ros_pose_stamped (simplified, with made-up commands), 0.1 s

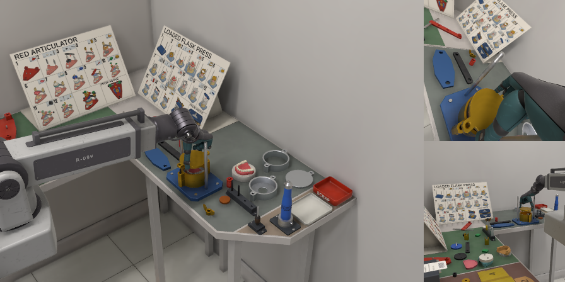R 644 60 944, 0 2 -100, 84 54 1, 55, tips 14 -9 122, 15 90 122, 7 33 70, -8 29 64, -17 31 57. Base. Camera -122 -1188 2029, 45 68 -57, 83 -56 -1
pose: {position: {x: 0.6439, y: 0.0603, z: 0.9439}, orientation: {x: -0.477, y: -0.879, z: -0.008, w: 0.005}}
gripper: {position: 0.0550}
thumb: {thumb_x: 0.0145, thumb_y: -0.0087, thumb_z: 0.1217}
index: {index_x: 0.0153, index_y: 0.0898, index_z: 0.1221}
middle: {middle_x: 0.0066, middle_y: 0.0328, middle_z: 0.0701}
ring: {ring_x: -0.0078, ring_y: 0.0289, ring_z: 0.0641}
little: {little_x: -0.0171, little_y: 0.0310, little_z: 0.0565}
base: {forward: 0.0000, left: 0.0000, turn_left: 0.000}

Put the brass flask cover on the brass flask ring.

pose: {position: {x: 0.6434, y: 0.0610, z: 0.9399}, orientation: {x: -0.477, y: -0.879, z: -0.007, w: 0.005}}
gripper: {position: 0.0405}
thumb: {thumb_x: 0.0139, thumb_y: 0.0105, thumb_z: 0.1227}
index: {index_x: 0.0165, index_y: 0.0684, index_z: 0.1228}
middle: {middle_x: 0.0066, middle_y: 0.0330, middle_z: 0.0699}
ring: {ring_x: -0.0080, ring_y: 0.0291, ring_z: 0.0629}
little: {little_x: -0.0166, little_y: 0.0311, little_z: 0.0573}
base: {forward: 0.0002, left: 0.0000, turn_left: 0.000}
